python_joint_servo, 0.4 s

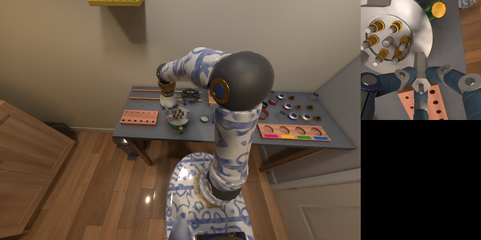R joints -14 15 14 110 -3 56 -98, 424 183 134, 0 1 -100, -61 80 1, 12, tips 0 -14 145, 12 8 146, -13 7 146. Torso joints 536. Base. Camera 11 147 671, 56 -3 -83, -5 -100 0
arm.servo_j([-0.247, 0.257, 0.244, 1.912, -0.058, 0.979, -1.707])
arm.gripper.move(0.012)
arm.move_thumb(0.000, -0.014, 0.145)
arm.move_index(0.012, 0.008, 0.146)
arm.move_middle(-0.013, 0.007, 0.146)
torso.move(0.536)
base.move(0.000, 0.000, 0.000)

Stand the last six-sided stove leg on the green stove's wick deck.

arm.servo_j([-0.289, 0.252, 0.196, 1.916, -0.044, 0.972, -1.378])
arm.gripper.move(0.029)
arm.move_thumb(-0.001, 0.014, 0.126)
arm.move_index(-0.023, -0.012, 0.113)
arm.move_middle(0.023, -0.014, 0.113)
